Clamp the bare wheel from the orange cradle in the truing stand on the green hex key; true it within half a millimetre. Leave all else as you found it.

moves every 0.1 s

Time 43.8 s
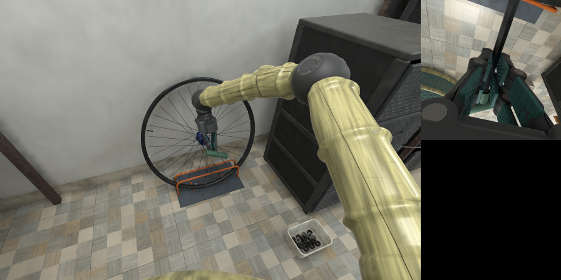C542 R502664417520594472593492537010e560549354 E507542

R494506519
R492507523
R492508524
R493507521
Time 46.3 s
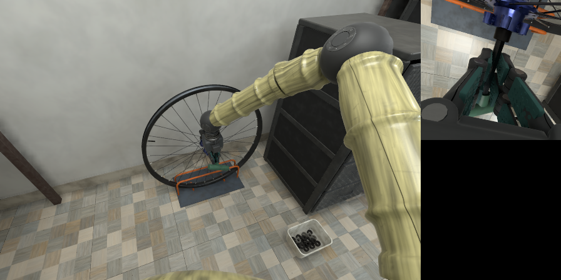C542 R505674409507599508594491534010e570534350 E507542

hold
hold
E493499
E473499
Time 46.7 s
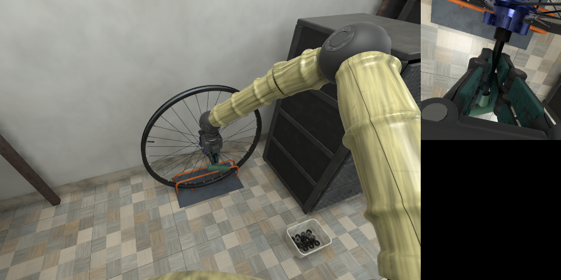C542 R502674409507599508593491535009e568534351 E506542

E442498
E408497
E380496
E360496
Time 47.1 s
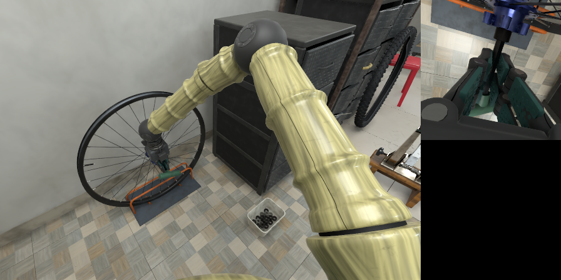C541 R434674396503599510573491568009e517534367 E484541

E352496
E356496
E374496
E401497
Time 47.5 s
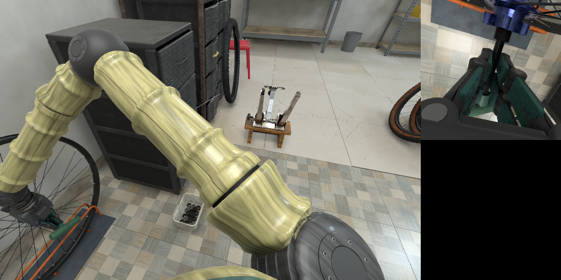C540 R351674330497599510522491597009e436535352 E449540

R501503500500500499500 E436498
hold
hold
hold
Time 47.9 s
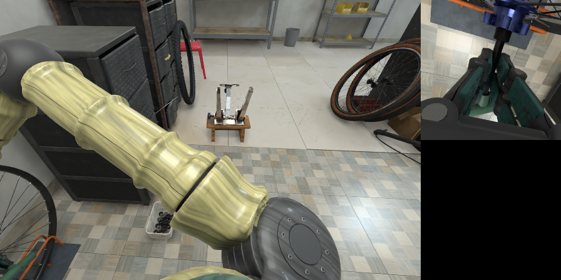C540 R337675304496599510506491599009e417535340 E440540

hold
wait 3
E510500
E533500
E566500
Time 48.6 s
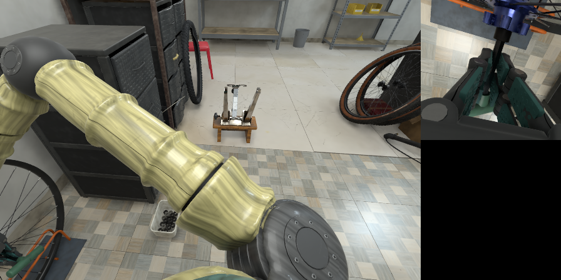C540 R342675315496599510513491599009e425535346 E444540

E599500
E626501
E644501
E649501
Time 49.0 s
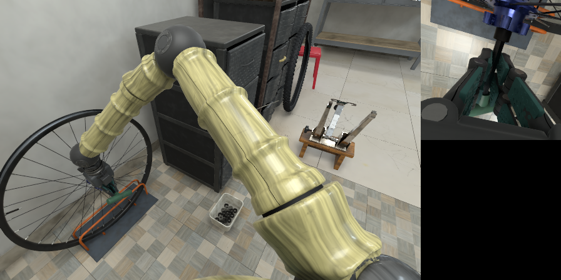C540 R408674383502599510561491579009e495535368 E475540

E643500
E625500
E597500
E561500
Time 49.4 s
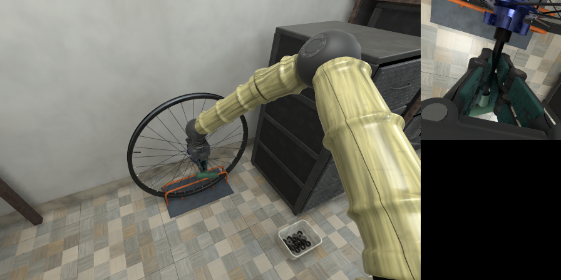C540 R497674408507599508592491538009e565535352 E504540

hold
hold
hold
hold
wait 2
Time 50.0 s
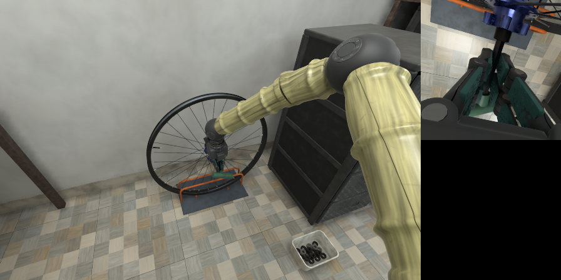C540 R510674408507599508594491532009e573535347 E508540

R500503500499500500540
R500503500499500500540
R500503500499501500540
R500500500499501500533
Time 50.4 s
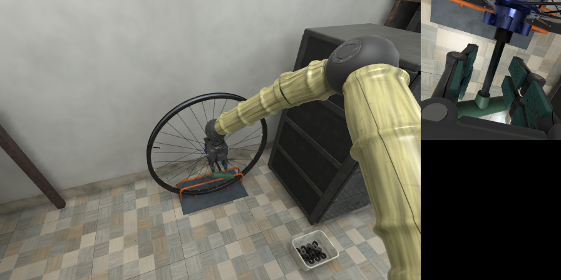C540 R510675408507600507595491531053e573535347 E508540

hold
hold
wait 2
R500499499
R500488498
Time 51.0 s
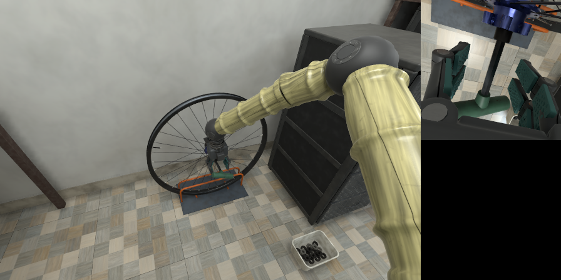C540 R510675408507600506595491531066e573536347 E508540

R501473497500499500500e507481492
R502459493500497500500e513474488
R503453489500495500500e517469484
R504451486500493500500e518466481
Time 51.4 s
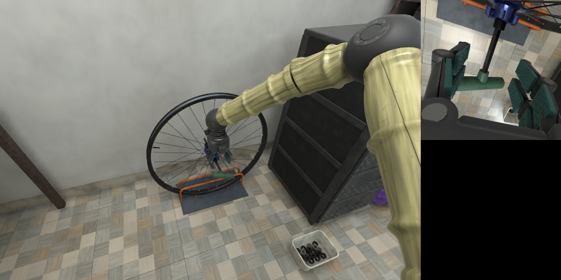C540 R511660405507600507593491535066e578525342 E508540

R505451484500492500500e520468480
R504451485499489500500e521472480
R504451489499486500500e522477481
R501456498498484500500e519487487
